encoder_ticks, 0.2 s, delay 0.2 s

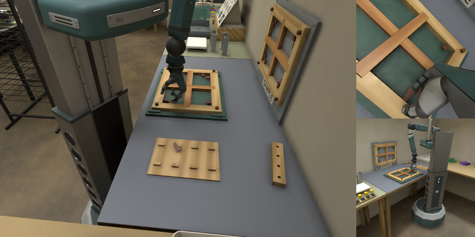R joints -82 76 120 -16 53, 63 272 845, -53 -30 -80, 70 39 -60, 29, tips 15 17 125, 15 77 125, 6 44 74. Torso joints 900. Base. Camera 572 -390 1366, -45 65 -62, 82 57 1
1117,2909,3414,1871,2646,29,15,17,125,15,77,125,6,44,74,900,0,0,2048

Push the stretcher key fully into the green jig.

1110,2915,3412,1865,2654,28,15,16,124,15,77,125,6,44,74,900,0,0,2048
